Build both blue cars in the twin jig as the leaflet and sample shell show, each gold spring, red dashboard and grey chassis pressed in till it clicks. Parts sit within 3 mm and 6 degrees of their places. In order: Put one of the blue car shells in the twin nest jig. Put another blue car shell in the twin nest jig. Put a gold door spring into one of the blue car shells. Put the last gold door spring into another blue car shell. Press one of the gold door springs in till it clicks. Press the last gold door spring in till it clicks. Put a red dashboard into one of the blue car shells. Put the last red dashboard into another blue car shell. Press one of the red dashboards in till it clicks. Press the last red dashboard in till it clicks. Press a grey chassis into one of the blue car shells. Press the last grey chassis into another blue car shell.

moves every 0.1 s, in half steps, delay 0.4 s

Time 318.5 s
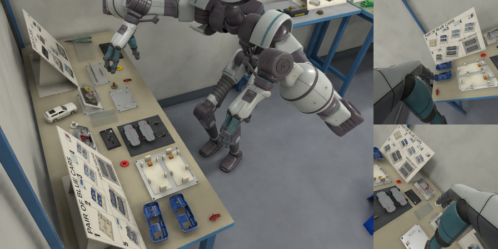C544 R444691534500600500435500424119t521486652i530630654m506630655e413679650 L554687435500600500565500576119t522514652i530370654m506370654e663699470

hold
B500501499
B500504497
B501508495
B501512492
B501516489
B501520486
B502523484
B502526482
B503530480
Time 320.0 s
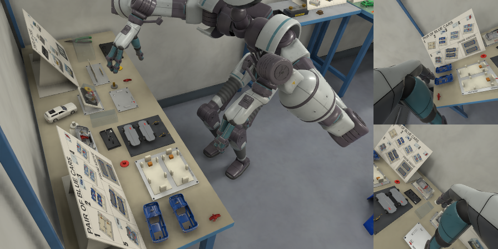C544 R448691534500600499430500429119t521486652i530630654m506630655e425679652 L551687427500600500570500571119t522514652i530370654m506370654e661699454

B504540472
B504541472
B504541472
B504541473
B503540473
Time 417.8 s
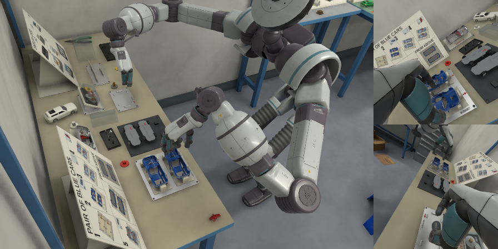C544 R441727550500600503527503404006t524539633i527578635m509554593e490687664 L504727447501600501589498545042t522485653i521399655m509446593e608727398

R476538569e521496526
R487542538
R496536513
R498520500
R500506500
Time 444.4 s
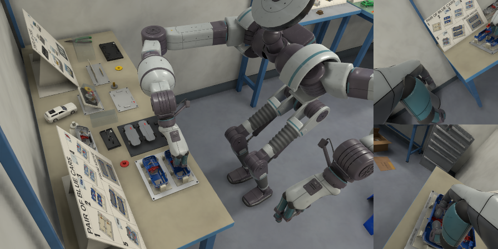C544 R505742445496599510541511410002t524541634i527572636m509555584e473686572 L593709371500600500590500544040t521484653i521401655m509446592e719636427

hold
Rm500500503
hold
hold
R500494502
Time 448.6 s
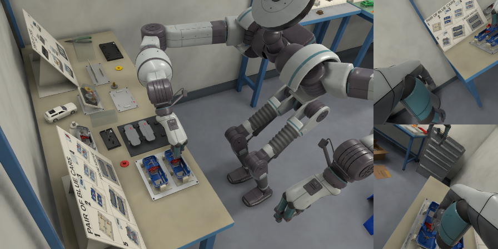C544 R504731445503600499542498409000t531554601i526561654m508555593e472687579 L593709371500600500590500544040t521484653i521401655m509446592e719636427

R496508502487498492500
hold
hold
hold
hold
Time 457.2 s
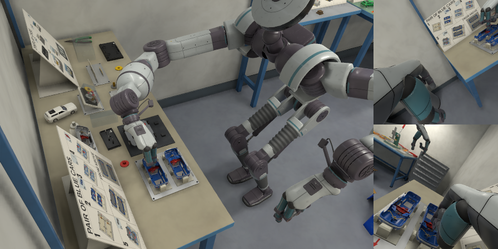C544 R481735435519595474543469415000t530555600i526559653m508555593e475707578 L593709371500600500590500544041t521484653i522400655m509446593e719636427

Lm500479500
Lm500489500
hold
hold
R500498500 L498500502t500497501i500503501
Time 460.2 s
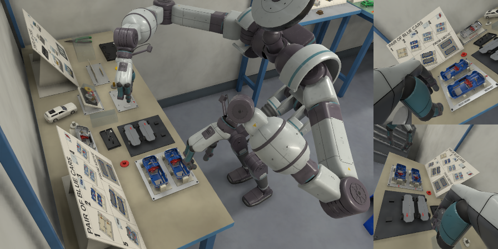C544 R448717509501600492486492401000t530555600i526560654m508555593e479683644 L523716426500600501589499545034t521469653i529416654m506414654e641712389

R484496530504506500500 L410510571
L412510571e397490533
R500500502 L412510569e409474527
L414508567500498502500e408480535
L412510569e407496548
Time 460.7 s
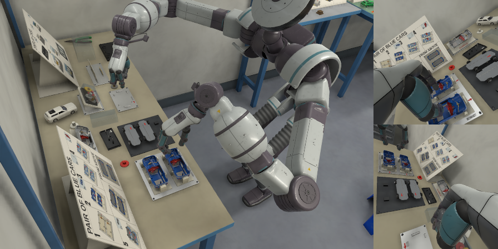C544 R439715529500600499469499405000t530555600i526560654m508555593e486679658 L500719445501600501589499545039t521472653i530413654m506413654e606721396

L412510571
L410510571
R500500500 L412510571
L419520564
L432536553e449506547
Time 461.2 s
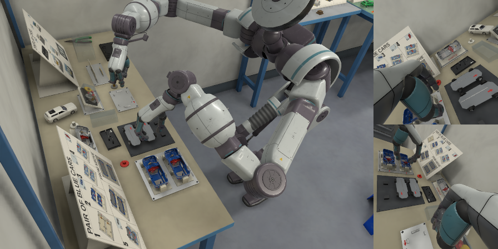C544 R439715530501600500469500405000t530555600i526560654m508555593e486679659 L477722463501600501589499546039t521472653i530413654m506413654e580718406

L456546534
L480544515
L496530500500500502500
L502514498
hold
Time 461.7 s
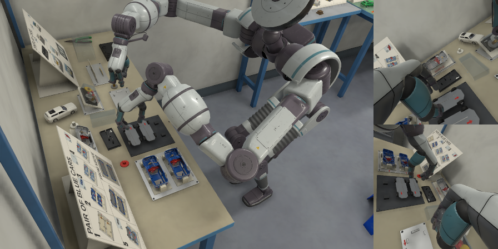C544 R439715530501600500469500405000t530555600i526560654m508555593e486679659 L457727479501600501589498546039t521472653i530413654m506413654e560719421

hold
L500504498
L501516496
L501530494498498500500
L501534494
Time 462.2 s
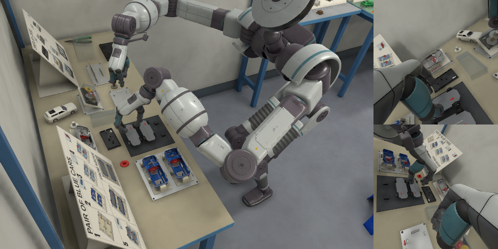C544 R439715530500600500469500405000t530555600i526560654m508555593e486679659 L456732480501600501589499546039t521472653i530413654m506413654e560722423

L500530496
L500524500
L500520500500500502500
hold
hold
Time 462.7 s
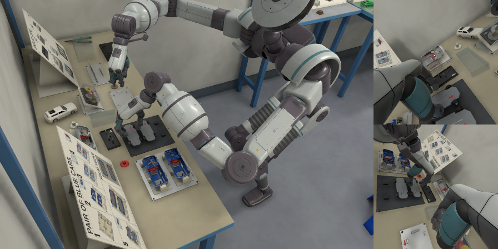C544 R439715530501600500469500405000t530555600i526560654m508555593e486679659 L456738479501600500588500547039t521472653i530413654m506413654e562724423

hold
Lt500497500i500503500m500503500
Lt500493500i500506500m500506500
Lt500490500i500510500m500510500
Lt500489500i500511500m500511500
Lt500499500i500500499m500499500
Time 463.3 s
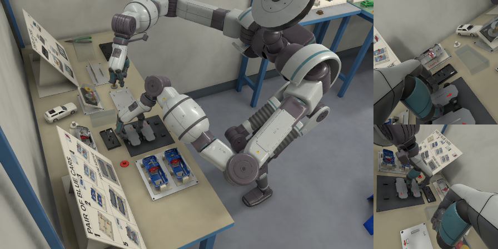C544 R439715530501600500469500405000t530555600i526560654m508555593e486679659 L456741479500600500588500547039t521472653i530413654m506413654e563727423

Lt501496498i500499499m500500498
Lt501492497i500501498m500500498
L500502500
hold
hold
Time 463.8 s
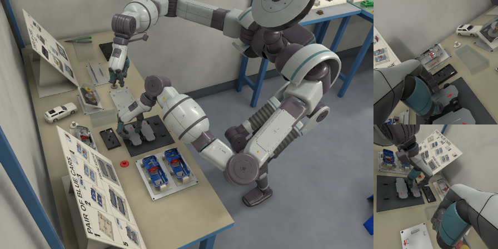C544 R439715530500600500469500405000t530555600i526560654m508555593e486679659 L456741479500600500588500547026t521466654i529421654m506418655e563727423

L500484500e496486497
L500468500m500503499e491478495
L500446500e486470498
L503442496e487472496
L520448465e513476476
L538466433e545486454
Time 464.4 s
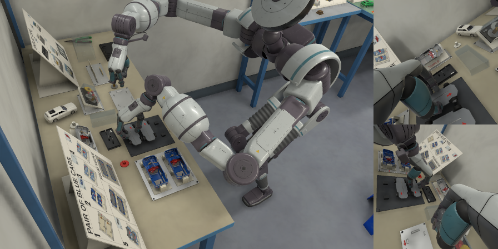C544 R439715530501600500469500405000t530555600i526560654m508555593e486679659 L456739479500600500588500547027t521465653i530419654m506417654e563726423

L552484411502502500500e569496441
L557496406e579500440
L557502404500502500500
L555498407500502500500
L555500407
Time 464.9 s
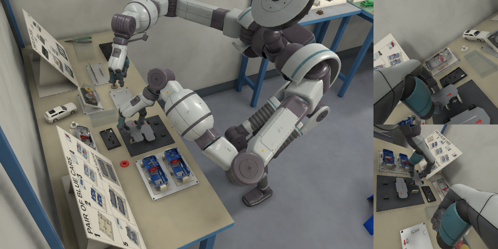C544 R439715530501600500469500405000t530555600i526560654m508555593e486678659 L461728470499600500588501547027t521465653i530419654m506417654e565720418

L555500407500502498500e589490453
L552500413e585486457
L545500422500502500500
L533502442
L522504463
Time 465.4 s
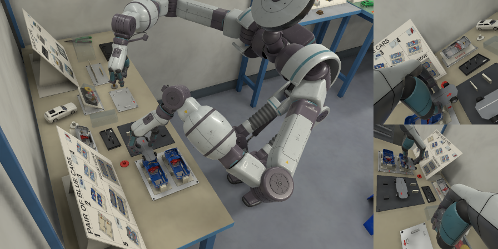C544 R439715530500600500469500405000t530555600i526560654m508555593e486679659 L476727446499600500589501545027t521465653i530419654m506417654e587720403

L510502483
hold
hold
hold
L502510500
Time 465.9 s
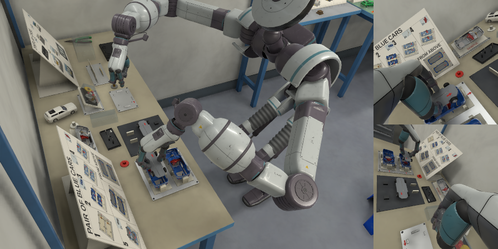C544 R439715530500600500469500405000t530555600i526560654m508555593e486679659 L485728430499600500590501544027t521465653i530419654m506417654e604718396

L502518502
L500524502
L500522500
L500518500
L500512500
L500508500
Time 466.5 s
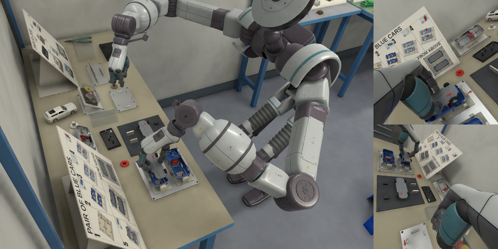C544 R439715530501600500469500405000t530555600i526560654m508555593e486679659 L485730430499600500590501544027t521465653i530419654m506417654e605719395

L500508500
L500508500
L500508500
L500506500
hold
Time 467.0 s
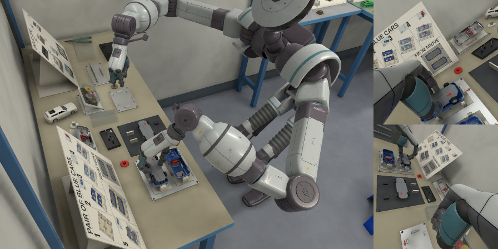C544 R439715530501600500469500405000t530555600i526560654m508555593e486679659 L485734430499600500590501544027t521465653i530419654m506417654e606721396

hold
hold
L500504500
L500508500
L500512500
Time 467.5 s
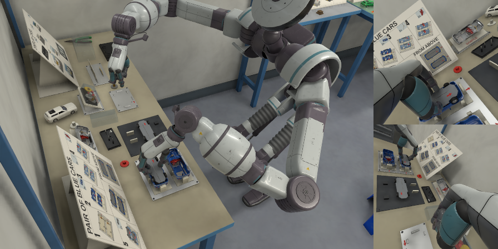C544 R439715530501600500469500405000t530555600i526560654m508555593e486679659 L485735430499600500590501544027t521465653i530420654m506417654e607721396

L500518500
L500522500
L500526500
L500532498
L500536498
hold
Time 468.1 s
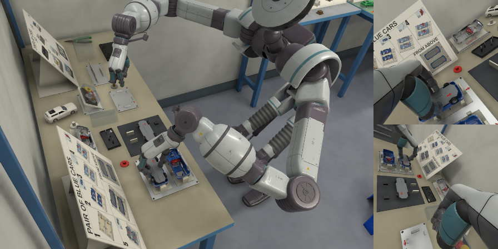C544 R439715530500600500469500405000t530555600i526560654m508555593e486678659 L485736430499600500590501544027t521465653i530420654m506417654e607722396

L498536498
hold
hold
L500530500e506502499
L500524500
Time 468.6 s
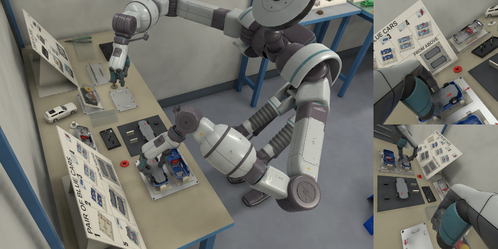C544 R439715530500600500469500405000t530555600i526560654m508555593e486679659 L485736430498600500590502544027t522466652i529420653m506417654e607722396

L500516500
L500510500
L500504500
L500500500
L500498500
hold
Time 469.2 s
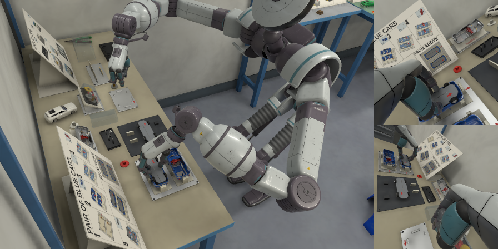C544 R439715530500600500469500405000t530555600i526560654m508555593e486679659 L485736430499600500590501544027t522466652i529420653m506417654e607721396

hold
L500500500
Lt500495499i500502500m500502499
Lt500499500i500499501m500500499
Lt500504501i500495501m500497500
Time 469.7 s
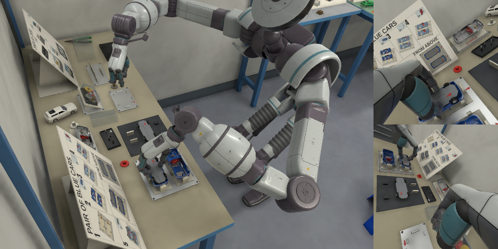C544 R439715530500600500469500405000t530555600i526560654m508555593e486679659 L485736430499600500590501544027t522465653i529419654m506417654e607721396

Lt500506501i500493501m500497501
Lt500507501m500497501
hold
Lt500502500
hold
hold
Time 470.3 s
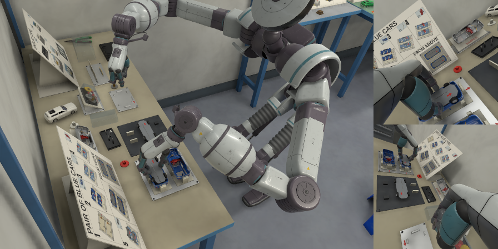C544 R439715530500600500469500405000t530555600i526560654m508555593e486679659 L485736430499600500590501544034t521469653i530414655m506414655e607721396

hold
L500488500
L498476502
L496470513
L493474529
L486484554
L479496579e442504523
L475504596500500498500e429508531
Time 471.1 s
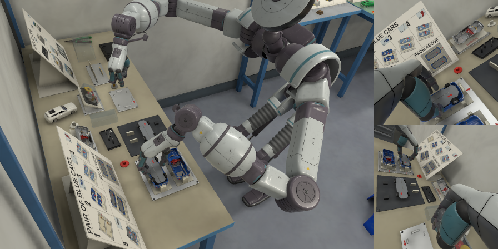C544 R439715530501600500469500405000t530555600i526560654m508555593e486679659 L485734430499600500590501544038t521471653i530413655m506413655e606720396

L474504602500498498500e424510536
L472504604e421514542
L472504604e421512546
L474504604e423510550
L474504602500498500500e426508551
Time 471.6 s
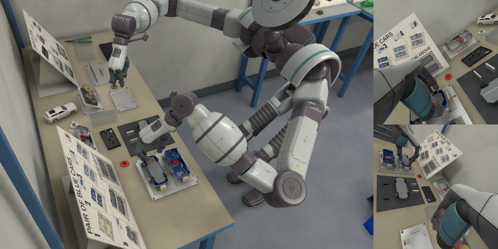C544 R439715530500600500469500405000t530555600i526560654m508555593e486678659 L481730446499600500590500544038t521471653i529413655m506413655e595721400

L477504593
L478504583
L485504562
L489502542
L496502519
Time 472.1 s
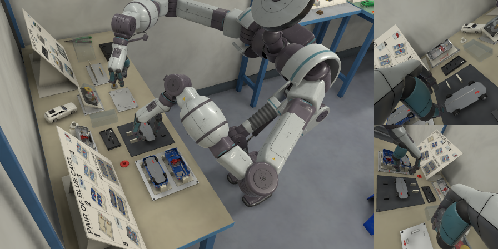C544 R439715530501600500469500405000t530555600i526560654m508555593e486678659 L475731472500600500589500545038t521471653i529413655m506413655e575724412

L499500506500500500500
L500500500
hold
L500504500
L500518498
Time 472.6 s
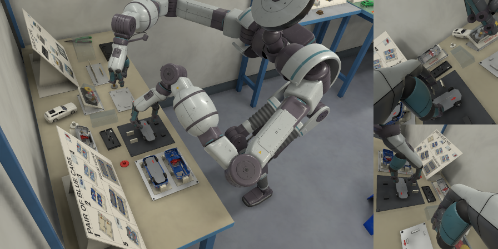C544 R439715530501600500469500405000t530555600i526560654m508555593e486679659 L471732487500600500589500546038t521471653i529413655m506413655e565725421

L500532498500498500500
L498536498
L500530500e510508497
L500522500
L500516500
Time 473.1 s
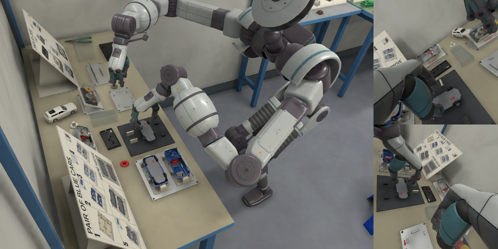C544 R439715530501600500469500405000t530555600i526560654m508555593e486679659 L471734486500600500589500546038t521471653i529413655m506413655e565726421

L500512500
hold
hold
hold
Lt500496500i500505500m500504500
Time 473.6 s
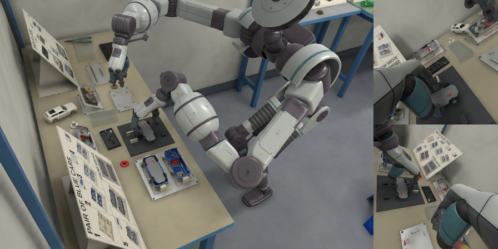C544 R439715530500600500469500405000t530555600i526560654m508555593e486679659 L471741486500600500589500546038t521471653i529413655m506413655e567729421

Lt500492500i500509500m500508500
Lt500489500i500512500m500511500
Lt500490500i500507500m500500499
Lt500499499i500502499m500502499
Lt500496498i500503498m500503498
Lt501493497i500505498m500505499
Lt501490497i500506498m500505498
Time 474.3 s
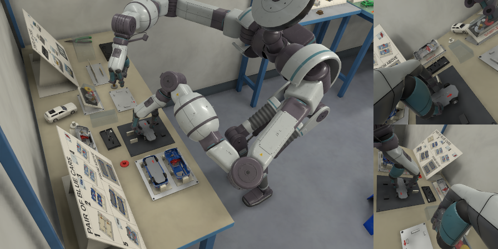C544 R439715530501600500469500405000t530555600i526560654m508555593e486679659 L471741486500600500589500546027t521466654i529420655m506418655e567729421

Lt501490498
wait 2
L500486500
L500468500
L500446500
L505440493
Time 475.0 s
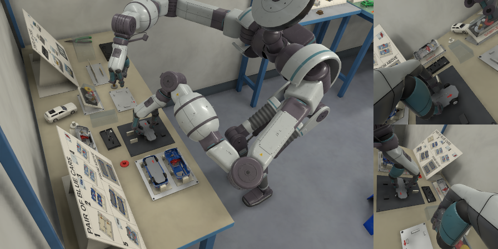C544 R439715530501600500469500405000t530555600i526560654m508555593e486679659 L471741486500600500589500546026t521467653i530422654m505418655e568729421

L524448467e514468470
L545466438e552450433
L562484416500502500500e583456419
L568494411e596478428
L568502411e601494439
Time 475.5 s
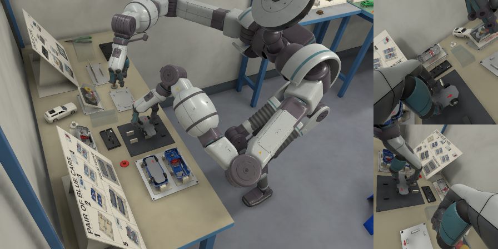C544 R439715530501600500469500405000t530555600i526560654m508555593e486678659 L471732486500600500589500546026t521467653i530423654m505419654e565725421

L564500412e604494443
L564500412500502498500e605492449
L566500411e609488452
L562500418500502500500e608484459
L556500427e599482468
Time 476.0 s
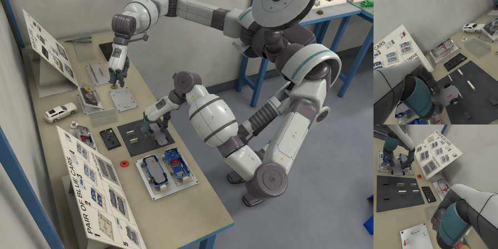C544 R439715530500600500469500405000t530555600i526560654m508555593e486678659 L486727467499600500589501546026t521467653i530423654m505419654e584718404

L540502447
L526504465
L512504482
hold
hold
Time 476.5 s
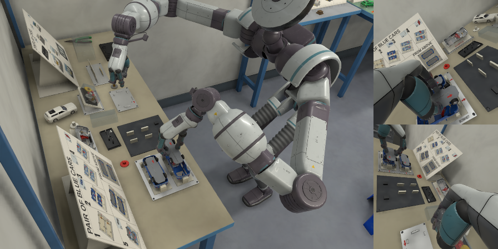C544 R439715530501600500469500405000t530555600i526560654m508555593e486679659 L501727445499600499590501544026t521467653i530423654m505419654e611715392

hold
L500510500
L500518500
L500524500
L500520500500502500500
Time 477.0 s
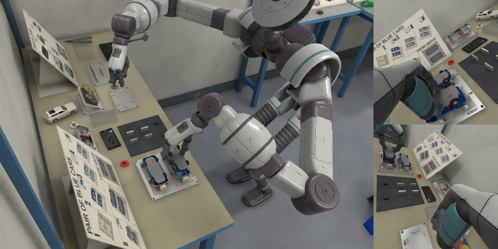C544 R439715530501600500469500405000t530555600i526560654m508555593e486678659 L505728440500600500590501544026t521467653i530423654m505419654e618714391

L500516500
L500512500
L500510500
L500508500
L500508500
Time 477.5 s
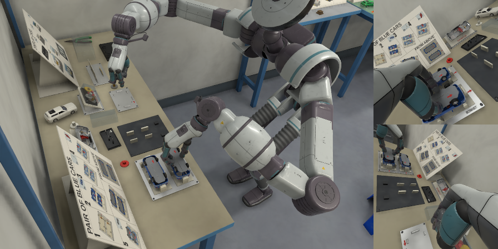C544 R439715530501600500469500405000t530555600i526560654m508555593e486678659 L505732440500600500590500543026t521467653i530423654m505419654e619715391

L500508500
hold
hold
hold
L500504500
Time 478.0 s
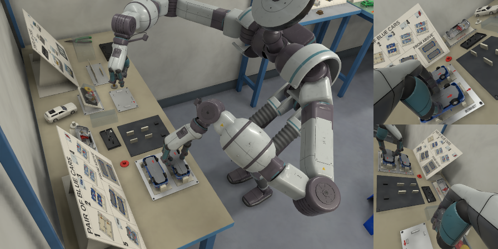C544 R439715530501600500469500405000t530555600i526560654m508555593e486678659 L505735440500600500590500543026t521467653i530423654m505419654e620716391

L500510500
L500514500
L500518500
L500522500
L500528500
L500532500
L500536500
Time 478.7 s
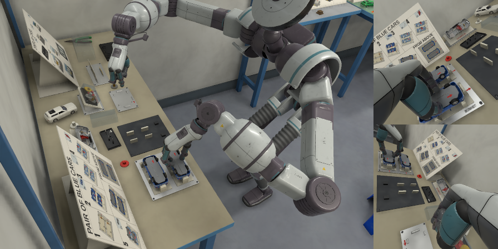C544 R439715530500600500469500405000t530555600i526560654m508555593e486678659 L505736440499600499590501543026t521467653i530423654m505419654e621717391

L500536500
hold
hold
L500530500
L500524500
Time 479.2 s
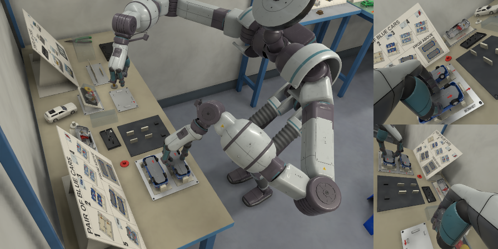C544 R439715530500600500469500405000t530555600i526560654m508555593e486678659 L505736441499600500590501544026t521468653i530423654m505419654e621717392

L500518500
L500512500500500498500
L500506500e500494498
L500500500
hold
hold
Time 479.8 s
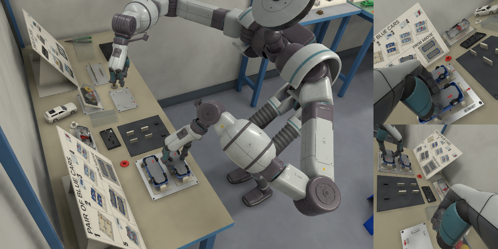C544 R439715530500600500469500405000t530555600i526560654m508555593e486678659 L505736441499600500590501543026t520467653i530423654m505419654e621717392

Lm501504499
L500500500t501493498i500502499m501502499
Lt501499499i500495500m500498500
Lt501504500i500491501m500495500
Lt501505500i500490501m500495500
Lt500506500
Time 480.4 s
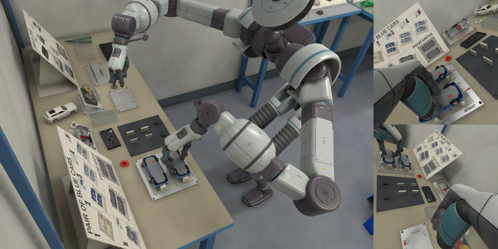C544 R439715530500600500469500405000t530555600i526560654m508555593e486678659 L505736441500600500590500543026t521467653i530423654m506418654e620716391

Lt500503500i500497500
hold
Li500501500
hold
Lt500499500
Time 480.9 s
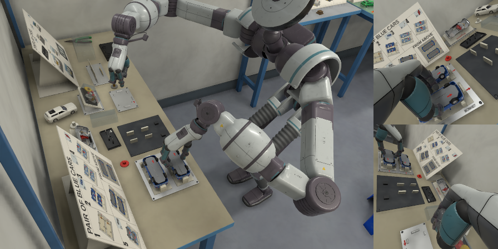C544 R439715530501600500469500405000t530555600i526560654m508555593e486678659 L505736441500600500590500543038t521471653i530412655m506413654e620716391

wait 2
L500486500t500504500i500496500m500496500
L502472500t500506500i500494500m500494500
L511460495
L525456489
L548450480
L567444472
L577442468
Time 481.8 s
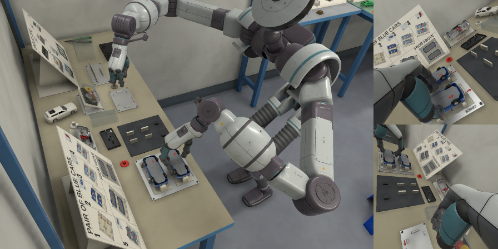C544 R439715530501600500469500405000t530555600i526560654m508555593e486678659 L505732441500600500590500543046t521475653i530409655m506408655e620715391

L573446471
L556458477e563458488
L534472484
L517488492
hold
